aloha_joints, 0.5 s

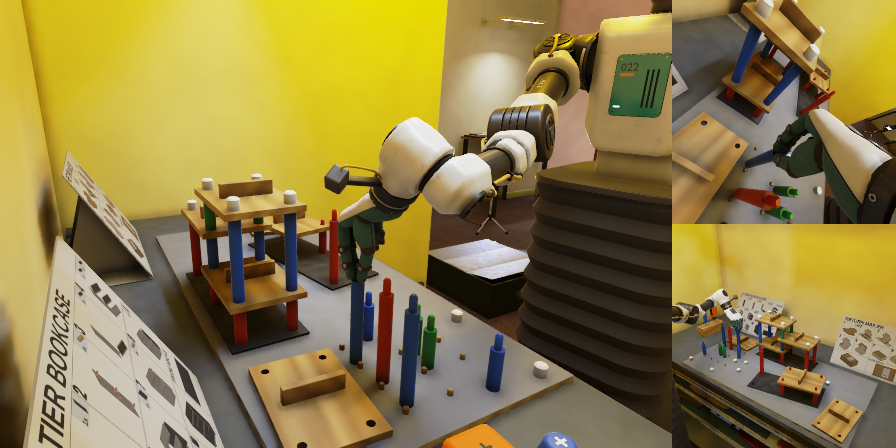R joints 61 -17 26 -42 -104 111, 605 -155 174, 0 0 -100, -17 -99 0, 3, tips 15 36 124, 24 52 125, 6 56 125, -10 40 65, -21 39 59. Torso joints 447. Base. Camera 1035 330 450, -59 -75 -30, -78 62 1
[1.069, -0.299, 0.458, -0.737, -1.807, 1.941, 0.03, 0.015, 0.036, 0.124, 0.024, 0.052, 0.125, 0.006, 0.056, 0.125, -0.010, 0.040, 0.065, -0.021, 0.039, 0.059, 0.447, 0.000, 0.000, 0.000]

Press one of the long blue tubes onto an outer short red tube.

[1.065, -0.301, 0.489, -0.743, -1.829, 1.922, 0.00, 0.016, 0.053, 0.119, 0.022, 0.045, 0.122, 0.005, 0.047, 0.121, -0.010, 0.040, 0.060, -0.020, 0.039, 0.054, 0.447, 0.000, 0.000, 0.000]
